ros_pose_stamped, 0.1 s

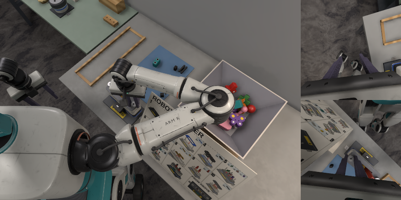R 303 -257 123, 0 0 -100, 14 99 0, 25. L 319 140 119, 0 0 -100, 67 -74 0, 70. Base. Camera -41 -391 900, 42 7 -90, 3 -100 -7
right_pose: {position: {x: 0.3028, y: -0.2572, z: 0.1232}, orientation: {x: -0.068, y: -0.998, z: 0.000, w: 0.001}}
right_gripper: {position: 0.0249}
left_pose: {position: {x: 0.3191, y: 0.1403, z: 0.1194}, orientation: {x: -0.934, y: -0.358, z: 0.001, w: 0.001}}
left_gripper: {position: 0.0698}
base: {forward: 0.0000, left: 0.0000, turn_left: 0.000}

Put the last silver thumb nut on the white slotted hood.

right_pose: {position: {x: 0.3038, y: -0.2569, z: 0.1232}, orientation: {x: -0.069, y: -0.998, z: 0.000, w: 0.001}}
right_gripper: {position: 0.0349}
left_pose: {position: {x: 0.3193, y: 0.1402, z: 0.1193}, orientation: {x: -0.934, y: -0.358, z: 0.001, w: 0.001}}
base: {forward: -0.0001, left: 0.0000, turn_left: 0.000}
